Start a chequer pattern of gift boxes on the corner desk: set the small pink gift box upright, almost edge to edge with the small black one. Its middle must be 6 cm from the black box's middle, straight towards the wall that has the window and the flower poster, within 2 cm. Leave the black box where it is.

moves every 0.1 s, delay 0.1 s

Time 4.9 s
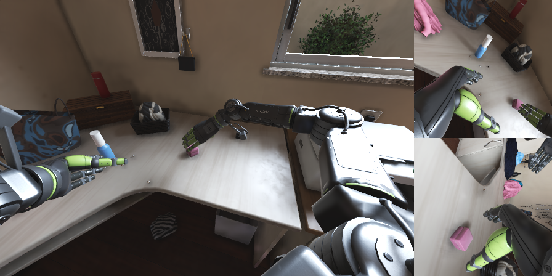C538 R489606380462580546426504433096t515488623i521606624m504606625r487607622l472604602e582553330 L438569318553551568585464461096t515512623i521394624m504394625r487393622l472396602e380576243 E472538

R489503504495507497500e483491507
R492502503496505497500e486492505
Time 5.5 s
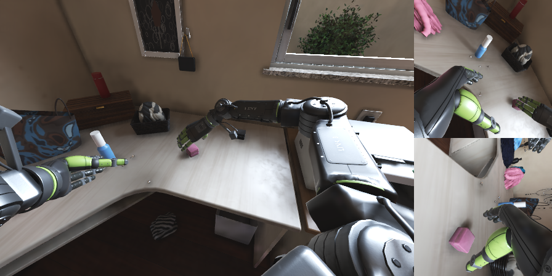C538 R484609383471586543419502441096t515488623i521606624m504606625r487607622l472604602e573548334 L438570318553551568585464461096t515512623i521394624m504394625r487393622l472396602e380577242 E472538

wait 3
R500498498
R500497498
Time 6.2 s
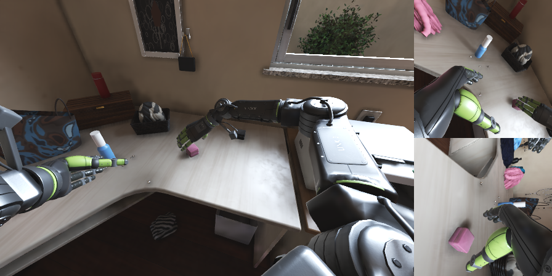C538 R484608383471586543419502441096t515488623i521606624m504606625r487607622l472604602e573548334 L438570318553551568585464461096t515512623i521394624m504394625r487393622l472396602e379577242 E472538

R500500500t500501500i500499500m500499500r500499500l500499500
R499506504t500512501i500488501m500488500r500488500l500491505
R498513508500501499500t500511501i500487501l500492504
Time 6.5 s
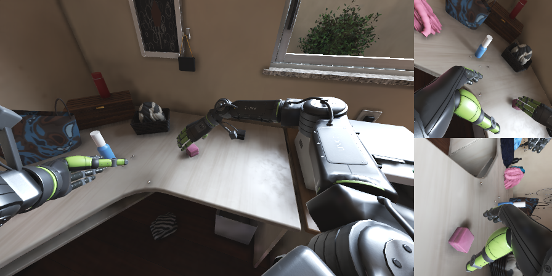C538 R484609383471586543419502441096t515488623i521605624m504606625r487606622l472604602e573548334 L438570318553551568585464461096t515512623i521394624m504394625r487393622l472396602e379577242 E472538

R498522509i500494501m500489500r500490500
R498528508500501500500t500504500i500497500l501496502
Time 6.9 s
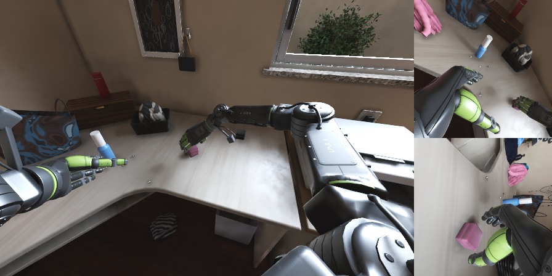C538 R483618387473586543418503442079t515500624i521594626m504593625r488594622l473593608e569553336 L438570318553551568585464461096t515512623i521394624m504394625r487393622l472396602e380577242 E472538

R500513500
R500508499i500501500
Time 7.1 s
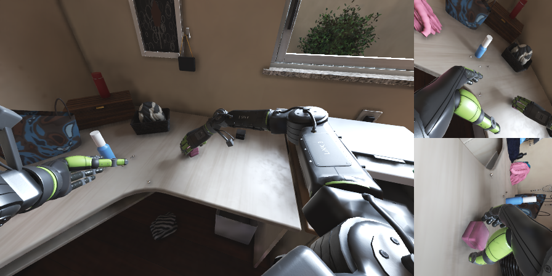C538 R483623388473586543418503442074t515503625i521592626m504593625r488593622l473594608e567556336 L438570318553551568585464461096t515512623i521394624m504394625r487393622l472396602e380577242 E472538

R500503499t500499500
hold
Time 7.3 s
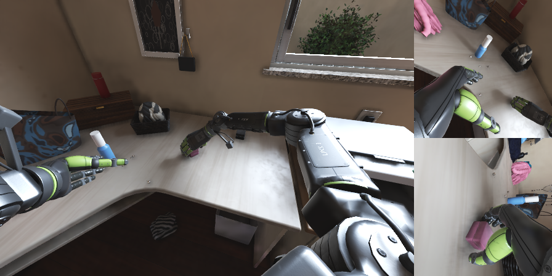C538 R483625388472586543418503442075t515502624i521592626m504592625r488593622l473594608e567557336 L438570318553551568585464461096t515512623i521394624m504394625r487393622l472396602e379577242 E472538

hold
Rt500512500i500489500m500488500r500489500l500490502
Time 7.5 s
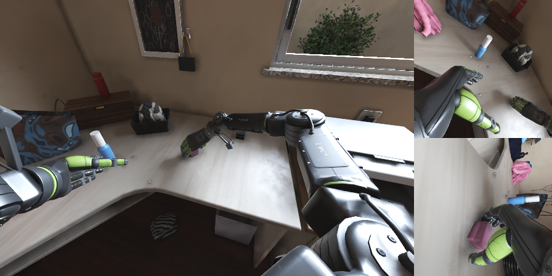C538 R483625388472586543418503442076t515501624i521592626m504592625r488593622l473594608e567557336 L438570318553551568585464461096t515512623i521394624m504394625r487393622l472396602e379577242 E472538

hold
Rt500511500i500490500m500488500r500489500l500486501
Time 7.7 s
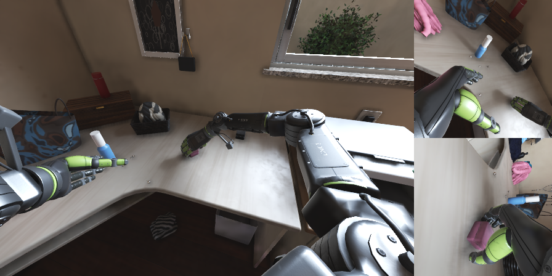C538 R483625388472586543418503442064t515507625i521586626m504586626r488587622l473588609e567557336 L438570318553551568585464461096t515512623i521394624m504394625r487393622l472396602e379577242 E472538

Rt500510500i500489500m500495500r500489500l500491500
Rt500508500i500495500m500495500r500495500l500497500
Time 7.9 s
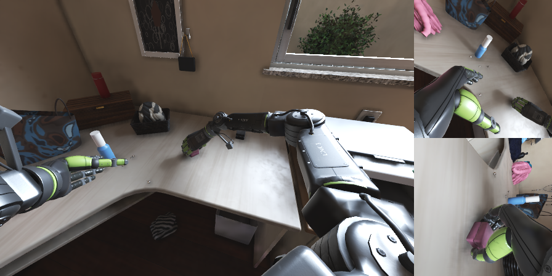C538 R483625388473586543418503442052t515513624i521581626m504579626r488581622l473580610e567557336 L438570318553551568585464461096t515512623i521394624m504394625r487393622l472396602e379577242 E472538

Rt500502500i500494500m500495500r500495500l500498500
Rt500503499i500497499m500498499r500499500l500497500
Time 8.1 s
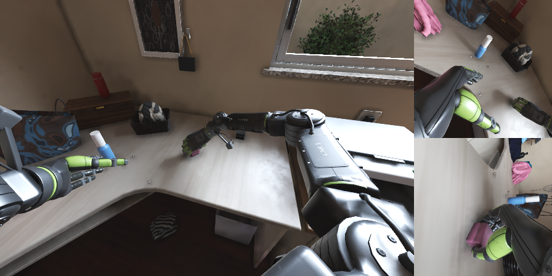C538 R483625388473586543418503442047t515515625i521578626m504577626r488577622l473578610e567557336 L438570318553551568585464461096t515512623i521394624m504394625r487393622l472396602e379577242 E472538

R500499499t501511498i500493499m500498499r500498499
Rt501518497i500492498m500498499r500497499
hold
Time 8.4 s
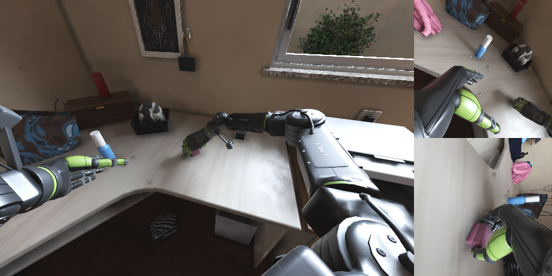C538 R483625388473586543418503442047t515515624i521577625m504577625r488576622l473575610e567557336 L438570318553551568585464461096t515512623i521394624m504394625r487393622l472396602e379577242 E472538

R500494499t501518497i500489498m500494499r500498500l500497500
R501485499
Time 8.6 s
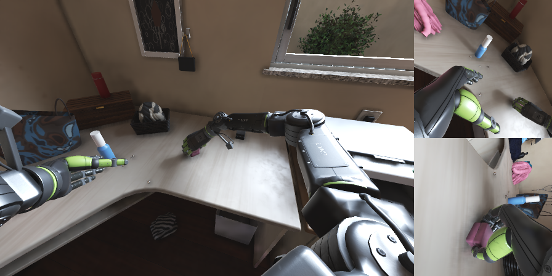C538 R483625388473586543418503443045t516516624i521577625m504577625r487576621l473575610e567557336 L438570318553551568585464461096t515512623i521394624m504394625r487393622l472396602e379577242 E472538

R506475503501503500500t500517497
R513467508501508500500m500495499r500497500
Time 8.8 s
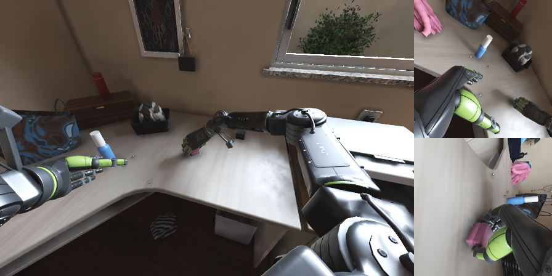C538 R483623388472586543418503442045t516516624i521576625m504576625r487576622l473572610e568556336 L438570318553551568585464461096t515512623i521394624m504394625r487393622l472396602e380577242 E472538

R523467515500513500500
R535473523500516500500
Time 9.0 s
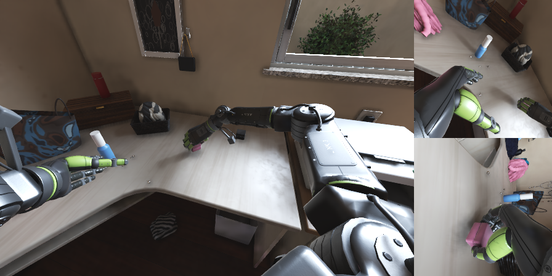C538 R486616390475586545415503447045t516516624i521576625m504576625r487576622l473572610e571552335 L438570318553551568585464461096t515512623i521394624m504394625r487393622l472396602e380577242 E472538

R543482529500518500500
R546489532500518500500
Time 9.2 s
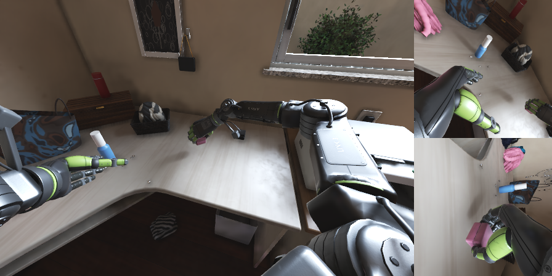C538 R494610395481586548409503458045t516516624i521576625m504576625r487575622l473572610e575549333 L438569318553551568585464461096t515512623i521394624m504394625r487393622l472396602e380577242 E472538

R547494533500518500500
R547497533500518500500
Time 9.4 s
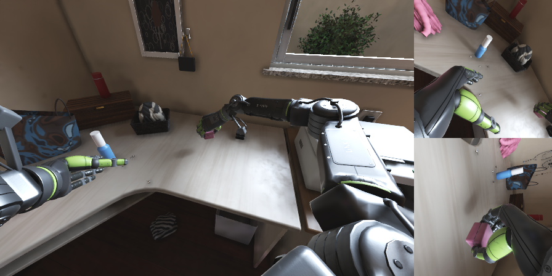C538 R504608402487586550404503471045t516516624i521576625m504576625r487575622l473572610e579548332 L438569318553551568585464461096t515512623i521394624m504394625r487393622l472396602e379577242 E472538

R548499533500519500500
R547501532500518499500e501500499
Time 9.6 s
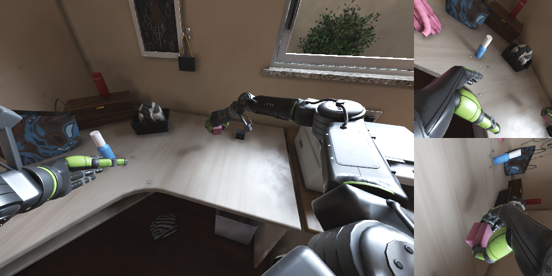C538 R515607410494586551401502484045t516516624i521576625m504576625r487575622l473572610e581548330 L438570318553551568585464461096t515512623i521394624m504394625r487393622l472396602e379577242 E472538

R547503533501518499500e497501501
R545504533501518500500
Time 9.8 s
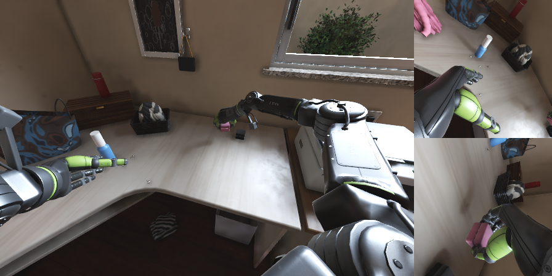C538 R526608417501586551400503498045t516516624i521576625m504576625r487575622l473572610e581549330 L438570318553551568585464461096t515512623i521394624m504394625r487393622l472396602e379577242 E472538

R543506530500517500500
R536506526501515500500
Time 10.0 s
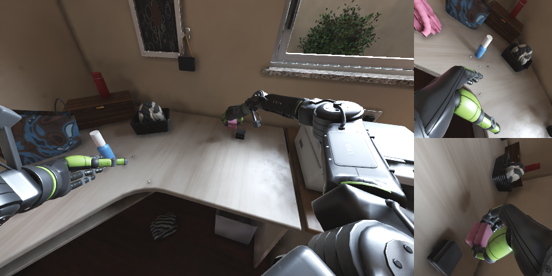C538 R536609425508586550401503512045t516516624i521576625m504576625r487575622l473572610e580549331 L438569318553551568585464461096t515512623i521394624m504394625r487393622l472396602e379577242 E472538

R528507520501511499500
R519506513501506499500
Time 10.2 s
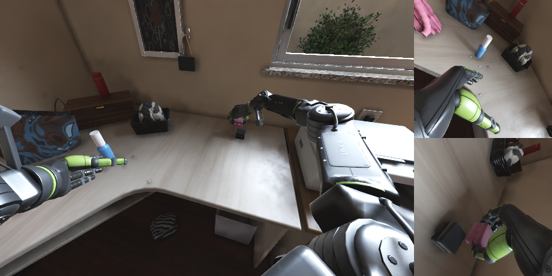C538 R545611430514586549403502523045t516516624i521576625m504576625r487575622l473572610e577552332 L438569318553551568585464461096t515512623i521394624m504394625r487393622l472396602e379577242 E472538

R510504506
hold
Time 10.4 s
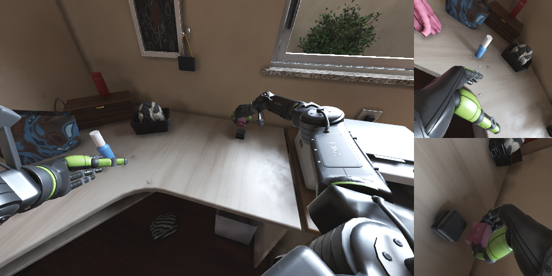C538 R550613434517586548404503528045t516516624i521576625m504576625r487575622l473572610e574554334 L438569318553551568585464461096t515512623i521394624m504394625r487393622l472396602e379577242 E472538

R500499499
hold
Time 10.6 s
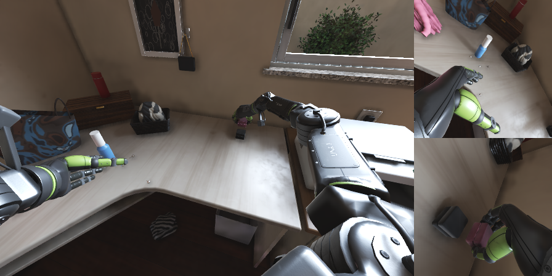C538 R551614434517586549404503529045t516516624i521576625m504576625r487575622l473572610e574555334 L438569318553551568585464461096t515512623i521394624m504394625r487393622l472396602e379577242 E472538

hold
R500504500500499500500
R501511500
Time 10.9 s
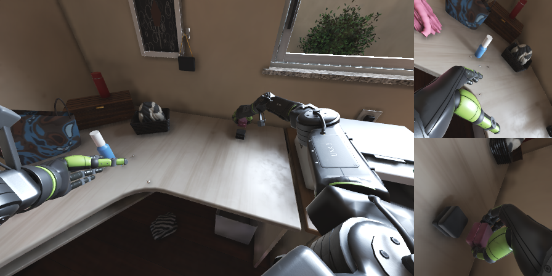C538 R551614435517586549404503529045t516516624i521576625m504576625r487575622l473572610e574555334 L438569318553551568585464461096t515512623i521394624m504394625r487393622l472396602e379577242 E472538

R501517500500498501500
R501520500
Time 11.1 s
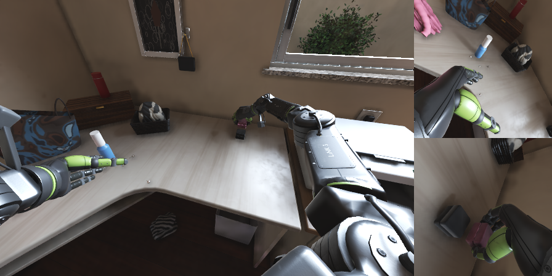C538 R551616435517586549404503528045t516516624i521576625m504576625r487575622l473572610e572558335 L438569318553551568585464461096t515512623i521394624m504394625r487393622l472396602e379577242 E472538

R500518499500499500500
R500513498t499518497i499490499r501496499
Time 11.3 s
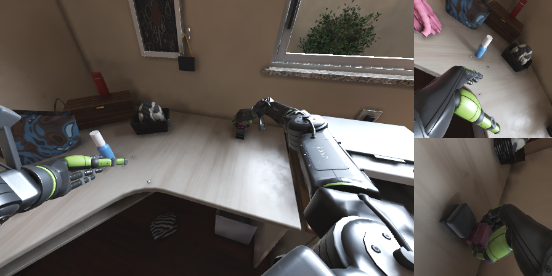C538 R552621435515586549404502526045t516516624i521576625m504576625r487575622l473572610e569562335 L438569318553551568585464461096t515512623i521394624m504394625r487393622l472396602e379577242 E472538

R500507498
R500503498
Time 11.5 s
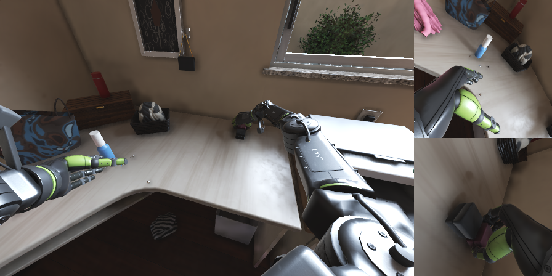C538 R552625435515586549403502526045t516516624i521576625m504576625r487575622l473572610e567564335 L438569318553551568585464461096t515512623i521394624m504394625r487393622l472396602e379577242 E472538

hold
hold
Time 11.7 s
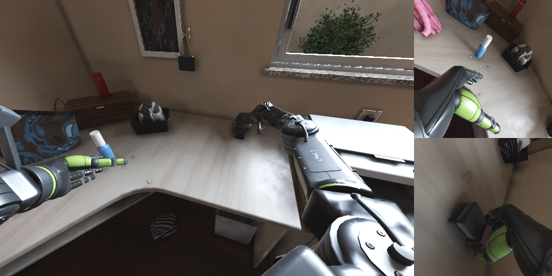C538 R552625435515586549403502526045t515516624i521576626m504576625r488575622l473572610e567565336 L438569318553551568585464461096t515512623i521394624m504394625r487393622l472396602e379577242 E472538

hold
R500501499t500509499i500495500m500498500r500499500
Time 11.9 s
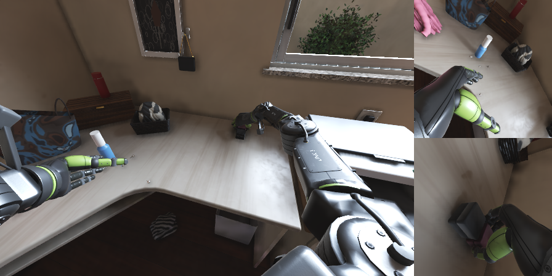C538 R552625435515586549403502526045t515516624i521576626m504576625r488575622l473572610e566565336 L438569318553551568585464461096t515512623i521394624m504394625r487393622l472396602e379577243 E472538

Rt501500500i500500501m500499500r500500501
Rt500498500i500502500m500502500r500502500l500502500
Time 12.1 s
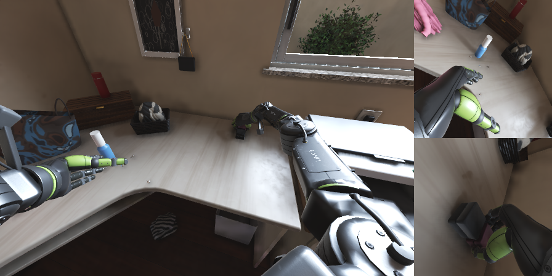C538 R552626436515586549403502526046t515516624i521576626m504576625r488575622l473572610e566565336 L438569318553551568585464461096t515512623i521394624m504394625r487393622l472396602e379577243 E472538

R500499499499499499500t500496500i500504500m500504500r500504500l500505500
R500494499t500491500i500511499m500511500r500512499l500515500
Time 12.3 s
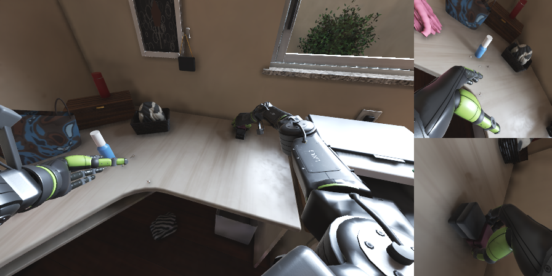C538 R552626436515586549403502526049t515514624i521578626m504577625r488577622l473573610e566566336 L438569318553551568585464461096t515512623i521394624m504394625r487393622l472396602e379577243 E472538

R499486498500500500500t500484500i500518499m500517500r500516500l500522497
R501477496t500488500i500513499m500513500r500514500
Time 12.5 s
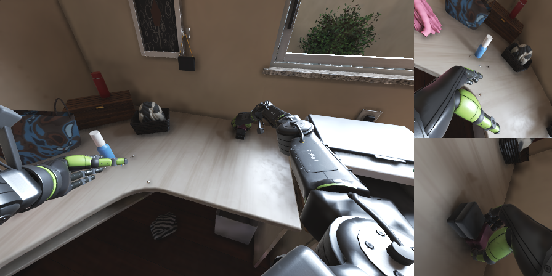C538 R552625435515586548403503525061t515509624i521585626m504584625r488584622l472583610e564566336 L438569318553551567585464461096t515512623i521394624m504394625r487393622l472396602e379577242 E472538

R501469494
R500463490
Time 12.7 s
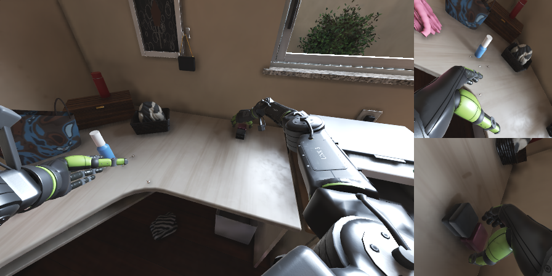C538 R552619435515586548403503525079t515500624i521594625m504593625r488593622l472595607e569562335 L438569318553551568585464461096t515512623i521394624m504394625r487393622l472396602e379577242 E472538

R499460485
R499463478
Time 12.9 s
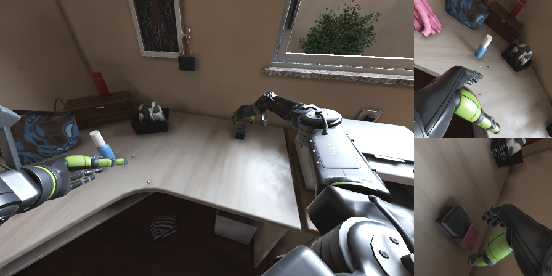C538 R552611433515586548403503525080t515499624i521595625m504594625r488594622l472596607e574556334 L438569318553551568585464461096t515512623i521394624m504394625r487393622l472396602e379577242 E472538

R499468472
R498478473
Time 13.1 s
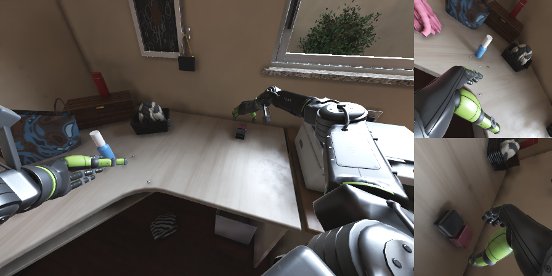C538 R552604428516586549403503525080t515499624i521595625m504594625r488595622l472596607e582549330 L438569318553551568585464461096t515512623i521394624m504394625r487393622l472396602e379577242 E472538

R498487478
R498494487
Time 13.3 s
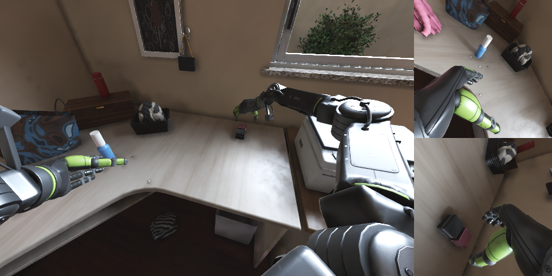C538 R551600422515586549403503525080t515499624i521595625m504594625r488595622l472596607e589546326 L438569318553551568585464461096t515512623i521394624m504394625r487393622l472396602e379577243 E472538

hold
hold
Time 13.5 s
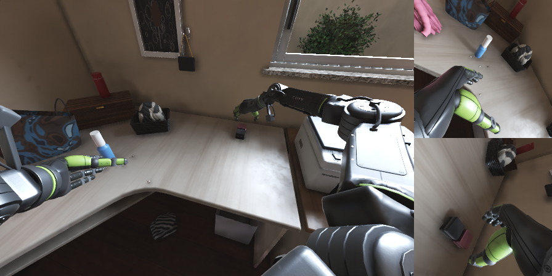C538 R551599420515586549403503525080t515499624i521595625m504594625r488595622l472596607e591545324 L438569318553551568585464461096t515512623i521394624m504394625r487393622l472396602e379577242 E472538

hold
hold
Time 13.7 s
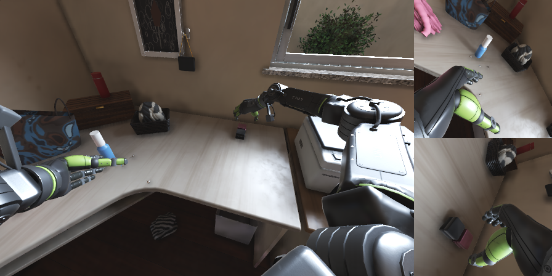C538 R551599420515586548403503525080t515499624i521595625m504594625r488595622l472596607e591545323 L438569318553551568585464461096t515512623i521394624m504394625r487393622l472396602e379577242 E472538

hold
R500497498
R500497499
hold
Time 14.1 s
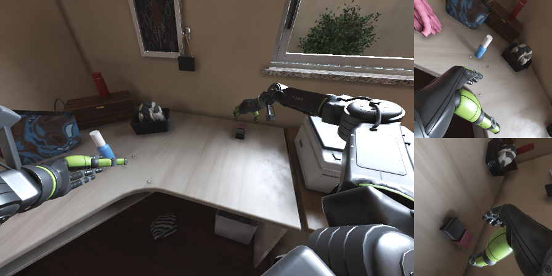C538 R551599420515586548403503525080t515499624i521595625m504594625r488595622l472596607e592545323 L438569318553551568585464461096t515512623i521394624m504394625r487393622l472396602e379577242 E472538

hold
hold
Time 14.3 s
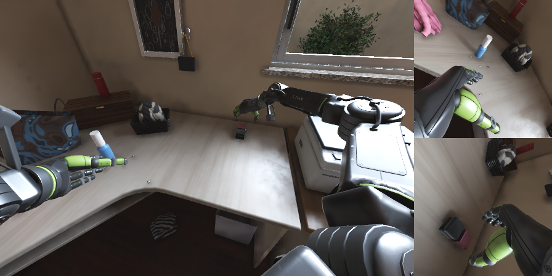C538 R551599421515586548403503525080t515499624i521595625m504594625r488595622l472596607e591545324 L438569318553551568585464461096t515512623i521394624m504394625r487393622l472396602e379577242 E472538

hold
hold
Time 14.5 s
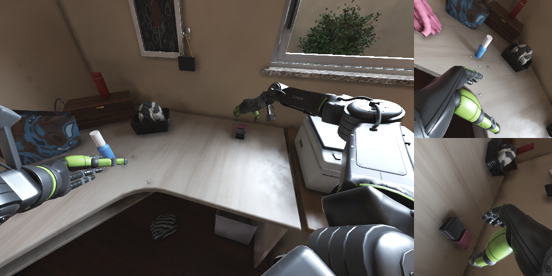C538 R551599421515586548403503525080t515499624i521595625m504594625r488595622l472596607e591545324 L438569318553551568585464461096t515512623i521394624m504394625r487393622l472396602e379577242 E472538

hold
hold
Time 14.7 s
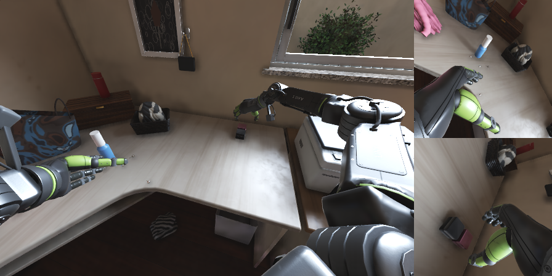C538 R551599421515586548403503525080t515499624i521595625m504594625r488595622l472596607e591545324 L438569318553551568585464461096t515512623i521394624m504394625r487393622l472396602e379577242 E472538

hold
hold
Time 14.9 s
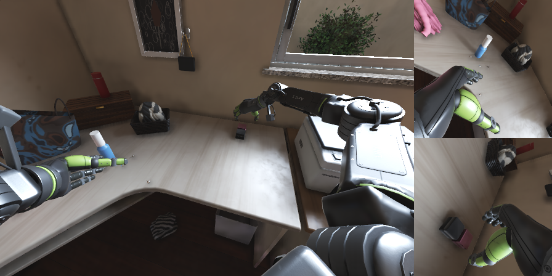C538 R551599421515586548403503525080t515499624i521595625m504594625r488595622l472596607e591545324 L438569318553551568585464461096t515512623i521394624m504394625r487393622l472396602e379577242 E472538

done
